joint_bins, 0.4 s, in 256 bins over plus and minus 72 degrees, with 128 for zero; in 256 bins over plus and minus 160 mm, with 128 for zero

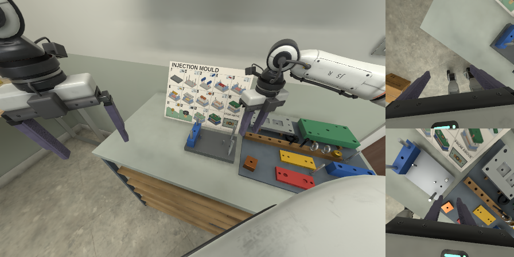R joints 93 78 -83 117 -85 98 50, 377 -365 135, 1 0 -100, -17 -99 0, 44. L joints 108 31 -87 98 107 -100 69, 436 115 223, 0 0 -100, 0 -100 0, 128. Torso joints 375. Base. Camera 145 -32 487, 65 -28 -70, -39 -92 0

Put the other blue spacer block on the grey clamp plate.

125 160 130 136 127 127 79 87 128 128 128 128 128 128 128 255 128 128 128 128
